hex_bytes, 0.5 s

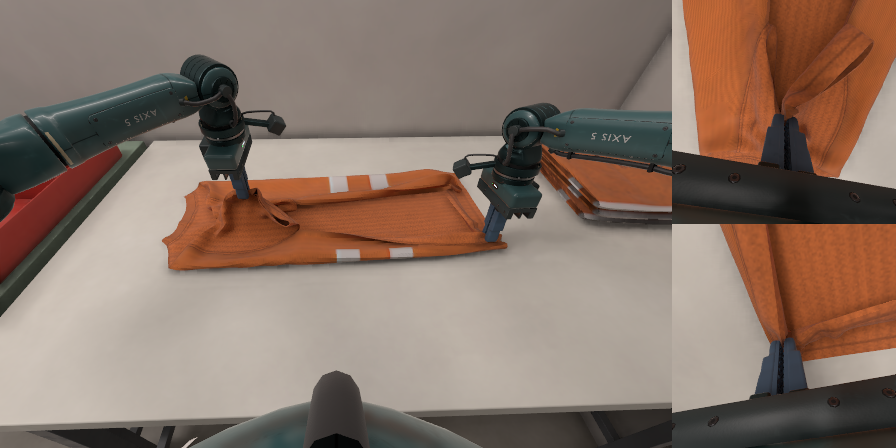R 300 408 411, 1 99 -12, -5 12 99, 3. L -182 350 472, -1 100 10, -1 10 -100, 3. Base. Head 0 43. Camera 1243, 0 68 73, 100 0 0

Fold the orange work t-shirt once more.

7F785882F89180C800FFF7F06D096A84A8017FDFD7800800800800800
